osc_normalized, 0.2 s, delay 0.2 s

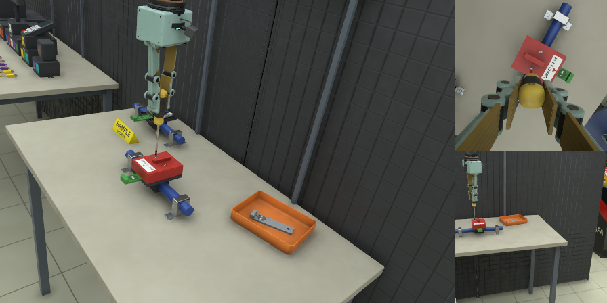R 926 -161 273, 0 0 -100, -88 -47 0, 32. Base. Camera 526 -1027 651, 54 70 -47, 83 -53 16

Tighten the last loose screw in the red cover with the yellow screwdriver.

[-0.003, -0.006, -0.001, -0.005, 0.004, 0.490, 0.74, 0.000, 0.000, 0.000]
